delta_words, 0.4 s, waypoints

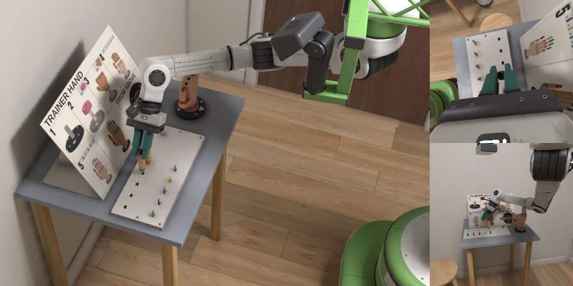R -167 1527 1263, -18 83 -53, -95 0 32, 17. Base. Camera 1641, 2 76 65, 100 -3 0

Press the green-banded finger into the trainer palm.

R right 19 up 107 away 40 close 8 B500500500
